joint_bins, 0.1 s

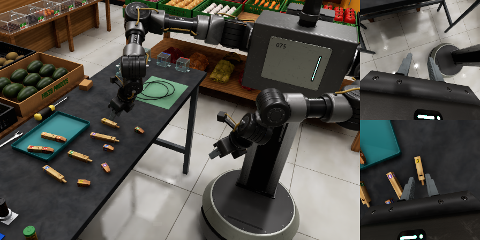R joints 109 68 -131 105 -84 -19 44, 396 -616 65, -4 -44 -90, -99 11 -1, 28. L joints 92 -7 -92 62 -67 28 -135, 512 -145 151, -27 -47 -84, -87 50 0, 40. Torso joints 699. Camera 1297 1 843, -76 -28 -59, -39 92 7

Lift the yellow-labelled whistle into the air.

128 128 128 128 128 128 128 64 128 128 128 129 128 127 128 93 128
